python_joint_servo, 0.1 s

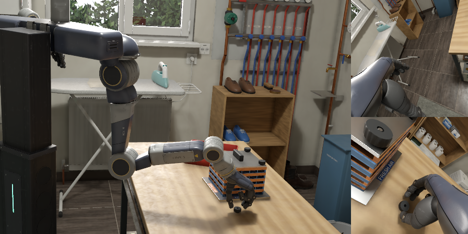R joints 77 9 -12 93 16 -67 -23, 300 -567 30, 0 0 -100, 73 -69 0, 32, tips 15 24 124, 23 70 126, 6 70 125, -10 40 66, -21 39 60. L joints -94 -66 144 125 79 -113 18, 336 358 363, 0 0 -100, -100 0 0, 96, tips 15 12 123, 21 -106 124, 4 -106 125, -13 -107 122, -28 -104 102. Torso joints 658. Base. Camera -1060 -1127 746, 82 50 -28, 54 -84 6
right.servo_j([1.339, 0.158, -0.205, 1.615, 0.272, -1.169, -0.399])
right.gripper.move(0.032)
right.move_thumb(0.015, 0.024, 0.124)
right.move_index(0.023, 0.070, 0.126)
right.move_middle(0.006, 0.070, 0.125)
right.move_ring(-0.010, 0.040, 0.066)
right.move_little(-0.021, 0.039, 0.060)
left.servo_j([-1.649, -1.154, 2.506, 2.176, 1.378, -1.968, 0.322])
left.gripper.move(0.096)
left.move_thumb(0.015, 0.012, 0.123)
left.move_index(0.021, -0.106, 0.124)
left.move_middle(0.004, -0.106, 0.125)
left.move_ring(-0.013, -0.107, 0.122)
left.move_little(-0.028, -0.104, 0.102)
torso.move(0.658)
base.move(0.000, 0.000, 0.000)

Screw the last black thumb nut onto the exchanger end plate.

right.servo_j([1.338, 0.146, -0.201, 1.585, 0.276, -1.130, -0.415])
right.move_thumb(0.015, 0.023, 0.124)
